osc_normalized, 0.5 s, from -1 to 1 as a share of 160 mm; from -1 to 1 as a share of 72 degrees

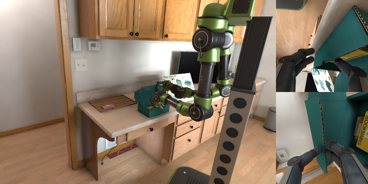R 505 -121 982, 90 -18 -40, -38 14 -92, 0, tips 0 -6 143, 12 7 146, -12 9 147. L 429 -57 831, -2 -64 -76, 100 -3 0, 36, tips 0 27 146, 12 -26 147, -12 -26 146. Base. Camera -102 1164 1413, 49 -81 -32, -84 -54 5

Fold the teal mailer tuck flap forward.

[0.082, -0.029, -0.146, -0.022, -0.071, 0.001, 1.00, 0.000, 0.004, -0.009, 0.000, 0.000, 0.000, 0.000, 0.002, 0.004, -0.003, -0.001, 0.002, 0.000, 0.000, 0.000, 0.44, 0.000, -0.008, 0.003, 0.000, 0.000, 0.000, 0.000, 0.000, 0.000, 0.000, 0.000, 0.000]
